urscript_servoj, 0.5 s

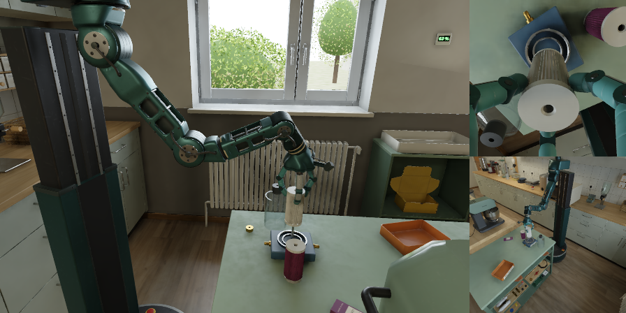R joints -21 31 82 16 -77 156, 557 212 209, 0 0 -100, -70 -72 1, 49, tips 0 -32 152, 29 17 151, -29 17 152. Torso joints 812. Base. Camera 680 -601 640, -35 87 -35, 93 38 0
servoj([-0.3604, 0.5336, 1.4393, 0.2837, -1.3389, 2.7263])
rq_move(171)
set_thumb([0.000, -0.032, 0.152])
set_index([0.029, 0.017, 0.151])
set_middle([-0.029, 0.017, 0.152])
set_torso([0.812])
set_base([0.000, 0.000, 0.0000])

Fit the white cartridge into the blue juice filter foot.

servoj([-0.3607, 0.4938, 1.2270, 0.3124, -1.0915, 2.6460])
rq_move(196)
set_thumb([0.000, -0.018, 0.147])
set_index([0.010, 0.005, 0.144])
set_middle([-0.010, 0.005, 0.144])
